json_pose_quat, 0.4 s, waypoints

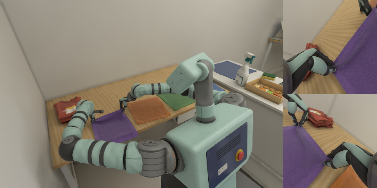R 660 85 820, -8 30 -95, 96 27 0, 0, tips 12 32 105, 18 41 105, 4 41 105. L 681 286 820, -1 0 -100, -97 25 1, 0, tips 13 -31 105, 18 -42 106, 5 -42 104. Base. Camera -162 439 1523, 71 -44 -55, -55 -83 -4
{"right": {"position": [0.660, 0.085, 0.820], "rotation": [0.124, -0.597, -0.787, -0.094], "gripper": 0.000, "thumb": [0.012, 0.032, 0.105], "index": [0.018, 0.041, 0.105], "middle": [0.004, 0.041, 0.105]}, "left": {"position": [0.681, 0.286, 0.820], "rotation": [0.003, 0.613, -0.790, -0.001], "gripper": 0.000, "thumb": [0.013, -0.031, 0.105], "index": [0.018, -0.042, 0.106], "middle": [0.005, -0.042, 0.104]}, "base": [0.000, 0.000, 0.000]}

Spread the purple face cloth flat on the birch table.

{"right": {"position": [0.685, 0.082, 0.814], "rotation": [0.105, -0.598, -0.790, -0.083], "thumb": [0.018, 0.068, 0.084], "index": [0.014, 0.018, 0.091], "middle": [0.004, 0.029, 0.099]}, "left": {"position": [0.699, 0.285, 0.814], "rotation": [-0.001, 0.613, -0.790, 0.000], "thumb": [0.017, -0.066, 0.086], "index": [0.015, -0.018, 0.092], "middle": [0.004, -0.035, 0.099]}}
